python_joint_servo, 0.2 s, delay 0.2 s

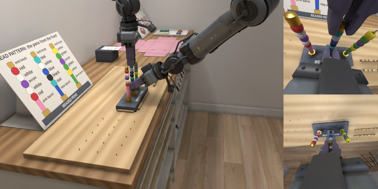R joints 54 14 -96 91 -75 -35 160, 324 -15 186, 0 0 -100, 7 -100 0, 13. L joints -23 -8 -35 71 29 7 -2, 324 -15 86, 84 -13 -53, -15 -99 0, 10. Torso joints 745. Base. Camera 65 935 502, 21 -88 -42, -98 -21 -4
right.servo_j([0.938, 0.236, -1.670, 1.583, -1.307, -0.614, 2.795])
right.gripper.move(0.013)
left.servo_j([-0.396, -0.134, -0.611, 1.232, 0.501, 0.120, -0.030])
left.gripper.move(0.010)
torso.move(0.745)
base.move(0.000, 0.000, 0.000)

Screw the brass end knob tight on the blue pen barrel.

right.servo_j([0.955, 0.233, -1.694, 1.585, -1.294, -0.598, 2.657])
right.gripper.move(0.024)
left.servo_j([-0.396, -0.134, -0.611, 1.233, 0.501, 0.118, -0.031])
left.gripper.move(0.000)
